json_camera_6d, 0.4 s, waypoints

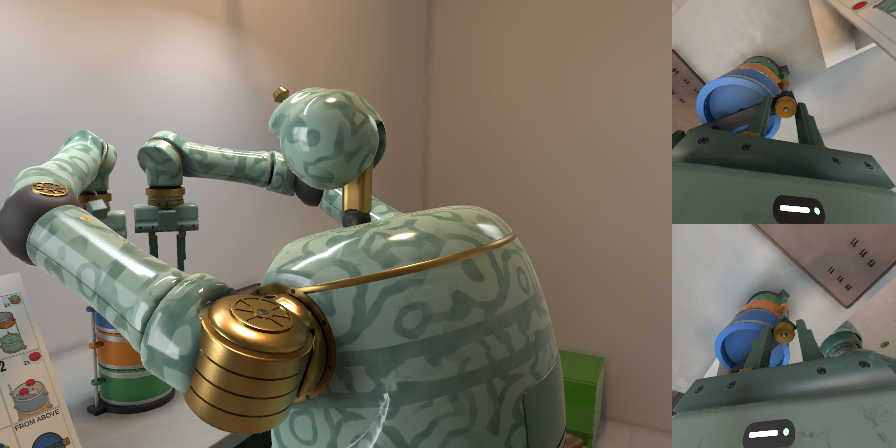R -313 83 1069, -1 99 14, 95 -4 32, 34. L -404 100 950, -1 99 13, -95 3 -31, 34. Base. Camera 462, 1 -99 -14
{"right": {"position": [-0.313, 0.083, 1.069], "rotation": [-0.327, -0.139, 0.935, 0.945, -0.039, 0.325], "gripper": 0.034}, "left": {"position": [-0.404, 0.100, 0.950], "rotation": [0.306, 0.128, -0.943, -0.952, 0.030, -0.305], "gripper": 0.034}, "base": [0.000, 0.000, 0.000]}

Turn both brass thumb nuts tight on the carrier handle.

{"right": {"position": [-0.314, 0.084, 1.069], "rotation": [-0.053, -0.147, 0.988, 0.999, 0.006, 0.054], "gripper": 0.018}, "left": {"position": [-0.403, 0.100, 0.950], "rotation": [0.029, 0.139, -0.990, -1.000, -0.005, -0.030], "gripper": 0.018}, "base": [0.000, 0.000, 0.000]}
